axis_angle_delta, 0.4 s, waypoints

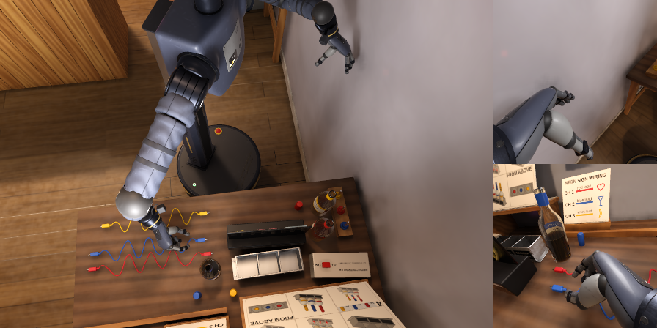R 136 -561 53, 65 28 -70, 40 -92 0, 15, tips 15 25 124, 15 68 125, 6 43 74, -10 40 66, -22 39 60. L 440 216 298, -4 -20 -98, -98 -16 7, 96, tips 15 12 123, 21 -106 124, 4 -106 125, -13 -107 122, -28 -104 102. Base. Camera 386 -649 1350, -10 33 -94, 94 35 2

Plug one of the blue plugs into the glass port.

right position: 4.0 1.8 -3.3; rotation: 0.01 0.00 1.00 0.9; gripper: 1.5; thumb: 0.0 0.0 0.0; index: -0.1 0.1 0.0; middle: -0.1 0.0 0.0; ring: 0.0 0.0 0.0; little: 0.0 0.0 -0.1
left position: 0.0 0.0 0.0
base: 0.0 0.0 0.0
